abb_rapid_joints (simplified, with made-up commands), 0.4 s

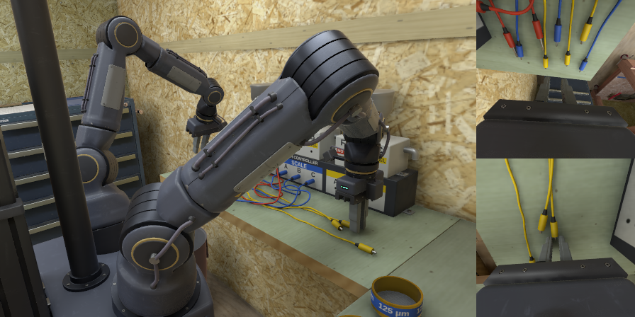R joints 33 35 40 94 -47 67 113, 490 -277 797, 0 0 -100, 100 2 0, 13. L joints -28 26 -36 98 -35 63 106, 453 339 864, -2 42 -91, -100 -6 0, 22. Torso joints 369. Base. Camera -126 -678 1180, 56 77 -30, 80 -60 -5
T_ROB_R: MoveAbsJ [32.6,35.5,39.9,93.6,-46.5,66.7,113.1], v10, fine, tool0;
T_ROB_R: g_MoveTo 12.8;
T_ROB_L: MoveAbsJ [-28.3,25.8,-35.6,98.5,-34.6,62.5,106.5], v10, fine, tool0;
T_ROB_L: g_MoveTo 21.9;
Set_torso [369.0];
Set_base [0.0,0.0,0.0];

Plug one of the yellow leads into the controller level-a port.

T_ROB_R: MoveAbsJ [32.6,35.8,39.6,93.9,-46.8,66.2,113.2], v20, fine, tool0;
T_ROB_R: g_MoveTo 0.0;
